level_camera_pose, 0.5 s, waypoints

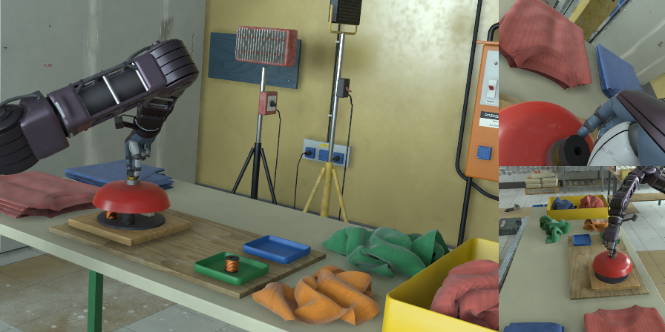R -251 351 1551, 1 100 -1, -44 1 90, 24, tips 13 14 105, 13 65 106, 6 38 59, -9 34 51, -18 33 47. Base. Camera 505, 2 20 98, 100 -7 0
R437588638501600499456501590024t500500500i500500500m500500500r500500500l500500500 B500500500

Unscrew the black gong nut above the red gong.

R437588638500600500502500600022t500501500m500499502r500501504l500500502
